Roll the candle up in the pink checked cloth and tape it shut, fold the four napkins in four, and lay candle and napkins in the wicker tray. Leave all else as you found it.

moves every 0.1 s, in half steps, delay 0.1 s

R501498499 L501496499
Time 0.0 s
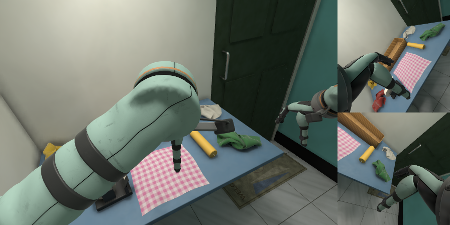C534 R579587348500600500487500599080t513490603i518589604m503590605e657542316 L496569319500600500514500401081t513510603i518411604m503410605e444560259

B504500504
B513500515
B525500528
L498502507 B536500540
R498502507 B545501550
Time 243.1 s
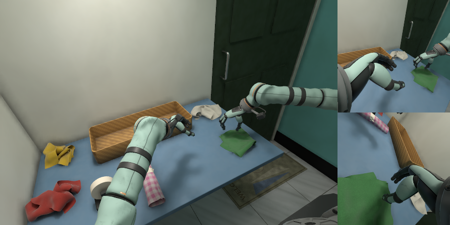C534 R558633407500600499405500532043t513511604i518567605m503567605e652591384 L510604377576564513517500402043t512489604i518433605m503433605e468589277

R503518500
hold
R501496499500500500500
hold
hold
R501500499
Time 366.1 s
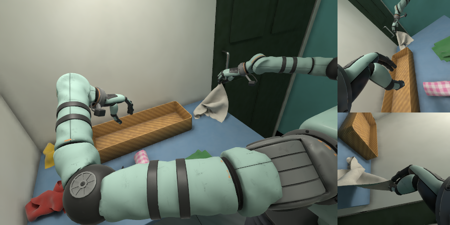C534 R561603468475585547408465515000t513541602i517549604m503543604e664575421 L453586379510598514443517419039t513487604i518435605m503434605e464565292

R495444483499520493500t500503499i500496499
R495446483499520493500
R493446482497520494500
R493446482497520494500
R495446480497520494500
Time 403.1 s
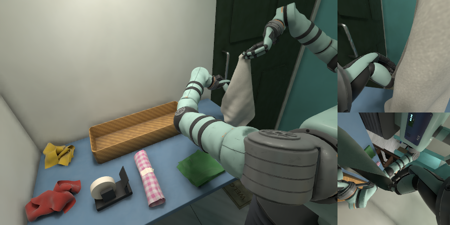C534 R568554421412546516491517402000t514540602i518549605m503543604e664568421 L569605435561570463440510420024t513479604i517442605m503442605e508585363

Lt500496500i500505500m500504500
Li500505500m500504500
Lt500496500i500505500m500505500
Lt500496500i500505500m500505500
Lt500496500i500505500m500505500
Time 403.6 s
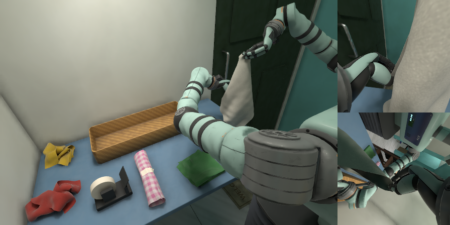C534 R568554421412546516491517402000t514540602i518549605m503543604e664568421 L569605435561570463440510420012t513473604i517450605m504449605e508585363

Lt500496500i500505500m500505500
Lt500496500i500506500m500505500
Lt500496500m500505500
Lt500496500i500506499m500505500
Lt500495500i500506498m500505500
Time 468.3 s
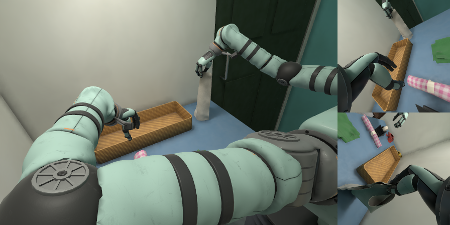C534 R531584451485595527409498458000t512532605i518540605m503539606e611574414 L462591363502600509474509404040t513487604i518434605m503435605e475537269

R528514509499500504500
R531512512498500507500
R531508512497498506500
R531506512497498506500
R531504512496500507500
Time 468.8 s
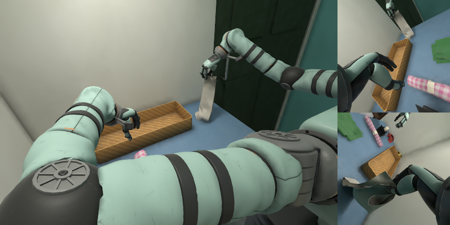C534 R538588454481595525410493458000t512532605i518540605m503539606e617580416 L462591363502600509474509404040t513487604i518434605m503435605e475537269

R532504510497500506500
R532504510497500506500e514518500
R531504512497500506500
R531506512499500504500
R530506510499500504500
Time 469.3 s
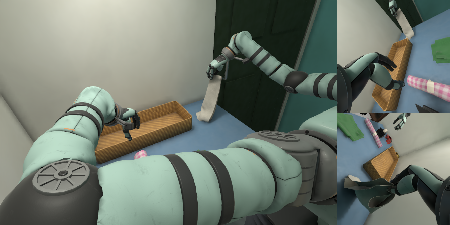C534 R545591457476594523410487458000t512532605i518540605m503539606e623585417 L462591363502600509474509404040t513487604i518434605m503435605e475537269

R530508510499500504500
R531508512499500504500
R531508512497500503500
R530508510499500504500
R528510509499500504500
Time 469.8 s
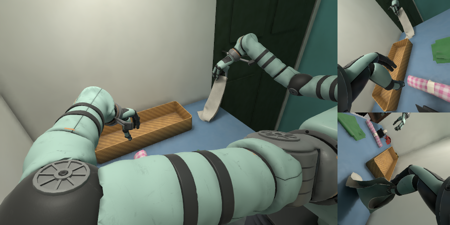C534 R553593461472594521411483458000t512532605i518540605m503539606e629588417 L462591363502600509474509404040t513487604i518434605m503435605e475537269

R527510510499500504500
R527512510499500504500
R527514510497500503500
R527516510497500503500
R527516508499500504500
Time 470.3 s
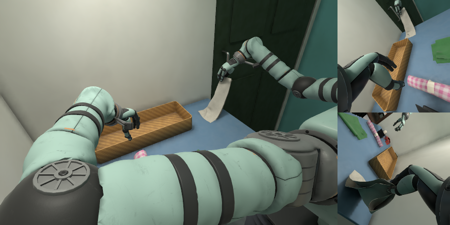C534 R560598464469593519411479459000t512532605i518540605m503539606e634592417 L462591363502600509474509404040t513487604i518434605m503435605e475537269

R524516507499500504500
R524518507
R524518507
R522518509500500503500
R522520509
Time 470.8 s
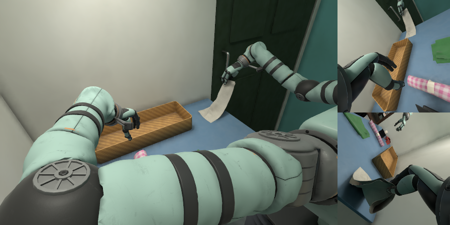C534 R566603466466592518412476459000t512532605i518540605m503539606e638595416 L462591363502600509474509404040t513487604i518434605m503435605e475537269

R520520506
R518518505
R515516504499502501500
R511510503
hold
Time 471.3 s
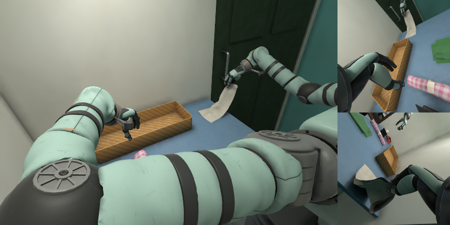C534 R570609469465592518412474460000t512532605i518540605m503539606e640598415 L462591363502600509474509404040t513487604i518434605m503435605e475537269

hold
R503498497
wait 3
R506498503
R508500506
R514502509
R517504512
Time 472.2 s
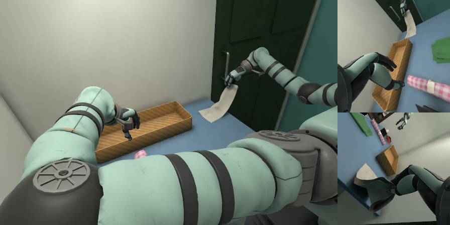C534 R571610469465592518412474460000t512532605i518540605m503539606e641598415 L462591363502600509474509404040t513487604i518434605m503435605e475537269

R518504513
R518504513
R514502512
R510500507
hold
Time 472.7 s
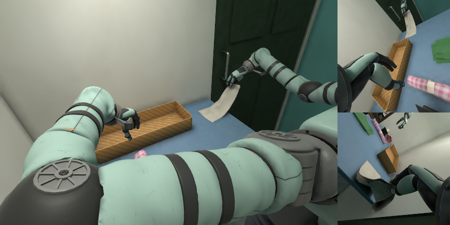C534 R575612473465592517412474460000t512532605i518540605m503539606e641596416 L462591363502600509474509404040t513487604i518434605m503435605e475537269

hold
hold
hold
hold
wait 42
R507496499
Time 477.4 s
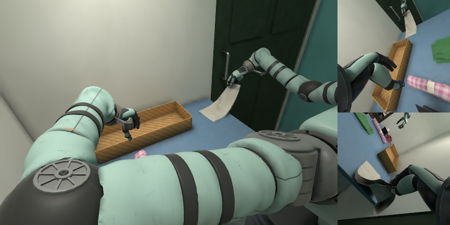C534 R575612474465592518412474460000t512532605i518540605m503539606e641596416 L462591363502600509474509404040t513487604i518434605m503435605e475537269

R510496502
R514498503
R517498503
R517496503
R517496503
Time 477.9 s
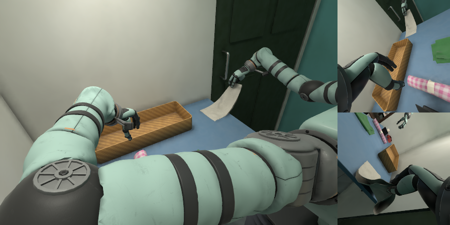C534 R578612475465592518412474460000t512532605i518540605m503539606e643596416 L462591363502600509474509404040t513487604i518434605m503435605e475537269

R513498502
R510498502
hold
R504496499
hold
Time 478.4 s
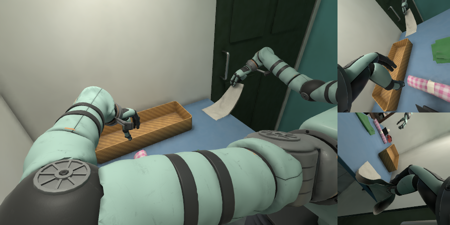C534 R580612476465592518412474460000t512532605i518540605m503539606e644595416 L462591363502600509474509404040t513487604i518434605m503435605e475537269

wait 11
R497498494501498499500
R492500491501498496500
R486502488504498493500
R483502486506498492500
R482504484506498489500
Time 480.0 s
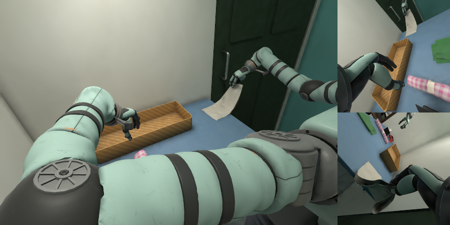C534 R578613474468593519412478458000t512532605i518540605m503539606e643596416 L462591363502600509474509404040t513487604i518434605m503435605e475537269

R482506484504500487500
R479506484506500486500
R479508484507498485500
R482508484507498485500
R482508484506498483500
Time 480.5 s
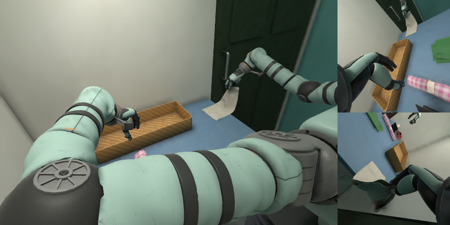C534 R573616470480595524410492456000t512532605i518540605m503539606e640596415 L462591363502600509474509404040t513487604i518434605m503435605e475537269

R480510486507498482500
R480510486507498482500
R482512484507498485500
R483512486507500485500
R483512486506500486500
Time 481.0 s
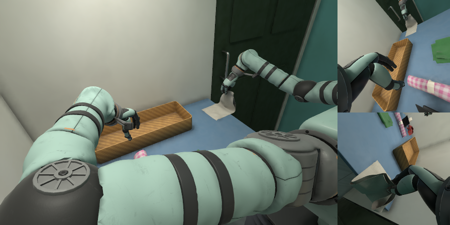C534 R567619467495595530411510455000t512532605i518540605m503539606e635596415 L462592363502600509474509404040t513487604i518434605m503435605e475537269

R483512486506498486500
R483512486506498486500
R482514487506500489500
R483514488506500489500
R485514487506500486500
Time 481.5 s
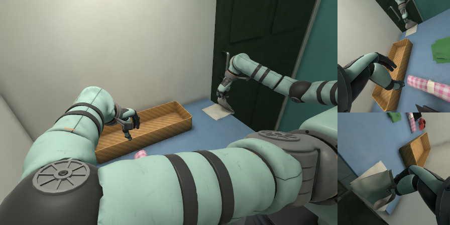C534 R562624464508593536414525455000t512532605i518540605m503539606e630595414 L462591363502600509474509404040t513487604i518434605m503435605e475537269

R486516486506500486500
R487516487504498487500
R485516487504498487500
R486518488507498487500
R487518487507498487500
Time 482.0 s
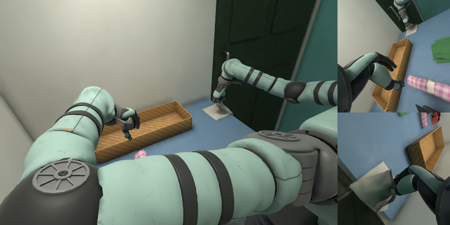C534 R558629461520589540419538456000t512532605i518540605m503539606e623594413 L462591363502600509474509404040t513487604i518434605m503435605e475537269

R489518489506500486500
R490520490506500489500
R492520491506500492500
R494518491506500492500
R496518493504500493500
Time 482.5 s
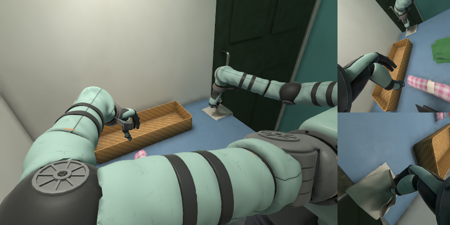C534 R554636458530584546424550458000t512532605i518540605m503539606e617594410 L462592363502600509474509404040t513487604i518434605m503435605e475537269

R497516494503500494500
R499510496501500496500
R501504496501500499500
hold
R504496499
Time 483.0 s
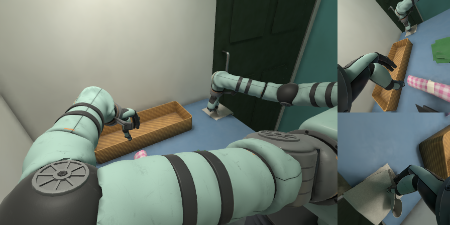C534 R553640457534581548427555459000t512532605i518540605m503539606e615594409 L462592363502600509474509404040t513487604i518434605m503435605e475537269

hold
hold
hold
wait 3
R501496499499500504500t503523490m501492495
R500496497496500510500t502513494i499494497m500500497
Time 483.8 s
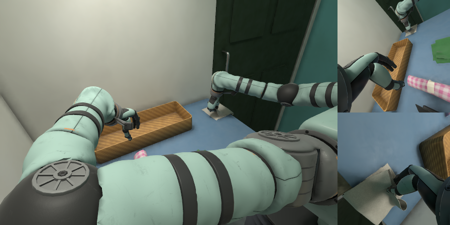C534 R553640458533581548426554459000t512532605i518540605m503539606e615594409 L462591363502600509474509404040t513487604i518434605m503435605e475537269

R500498497491500514500t501495499i501512502m500515500
R499498496490500518500t501482500i500524501m499524500
R499498496490500521500t501479500i500524500m500521500
R499498496490500521500t500483500i500518499m500514499
R497498497490500521500t500493500i500507499
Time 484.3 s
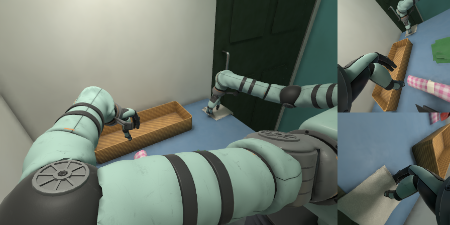C534 R551640457520589540419538456032t513517605i518561606m503562606e618597409 L462591363502600509474509404040t513487604i518434605m503435605e475537269

R497498497487500521500
R499498496487500521500
R499498496488500522500
R499500496490500521500
R499500496491500520500
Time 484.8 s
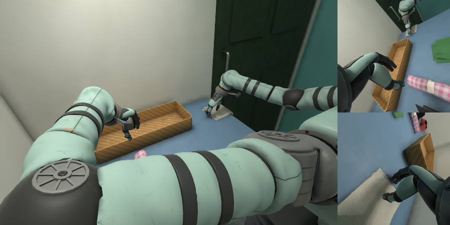C534 R549641456501596530413516452040t513513605i518566605m503565605e622600409 L462591363502600509474509404040t513487604i518434605m503435605e475537269

R500498497493500515500
R500498497494500511500
hold
hold
hold
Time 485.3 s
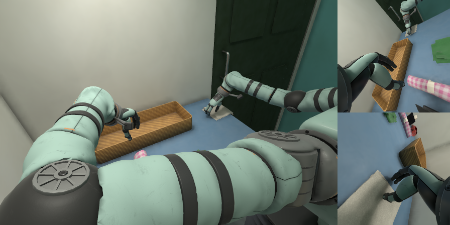C534 R548641455491597525412504452040t513513605i518566605m503565605e624602408 L462591363502600509474509404040t513487604i518434605m503435605e475537269

R503490497499500501500
R501480496497502503500
R503472494499506504500
R504464493499506504500
R504460493499506504500
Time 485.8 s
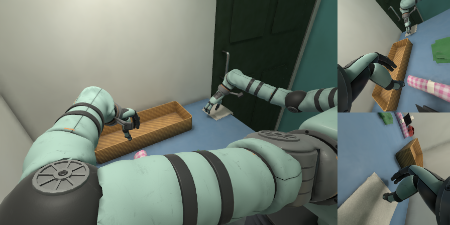C534 R548637454490597524411502454040t513513605i518566605m503565605e625603408 L462592363502600509474509404040t513487604i518434605m503435605e475537269

R503460492499506504500
R503462492499506504500e500500500
R503462494499508504500
R502468493497506503500
R501478496497502503500
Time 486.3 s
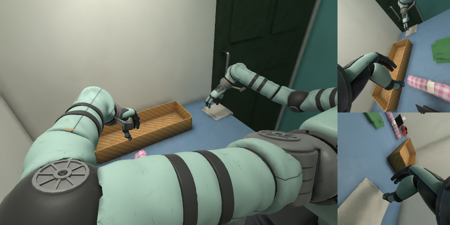C534 R548627453488597523408498460040t513513605i518566605m503565605e627603409 L462591363502600509474509404040t513487604i518434605m503435605e475537269

R503488497
hold
hold
R503496500
R504494499500502500500t500504500i500497500m500497500
R507484493i500499500m500499500
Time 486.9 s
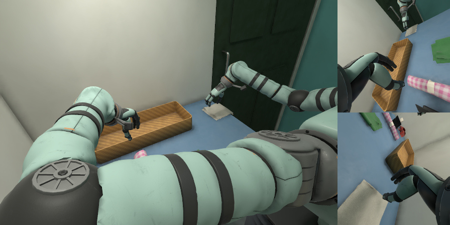C534 R548625452487597522408497461040t513513605i518566605m503565605e628603409 L462591363502600509474509404040t513487604i518434605m503435605e475537269

R512472486497502500500t501510498i500495499m500497499
R517460478494504500500t500503500i500497500m500497500
R523448472492506500500t500507499i500496500
R526444472490506501500t500498501i500500501m500499501
R526444469489508500500t500498500i500499500m500499500
